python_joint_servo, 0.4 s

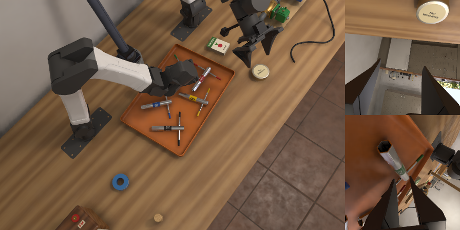R joints 56 12 130 -3 52 21, 174 77 30, -21 78 -59, -67 32 67, 26. L joints 13 -18 129 19 89 -1, 398 217 136, 74 -20 -64, 26 97 0, 75. Camera 583 -318 947, -31 25 -92, 77 64 -9
right.servo_j([0.975, 0.217, 2.261, -0.059, 0.911, 0.369])
right.gripper.move(0.026)
left.servo_j([0.231, -0.318, 2.249, 0.334, 1.545, -0.017])
left.gripper.move(0.075)

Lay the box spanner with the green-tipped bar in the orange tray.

right.servo_j([0.799, -0.038, 2.288, 0.140, 0.968, 0.268])
right.gripper.move(0.065)
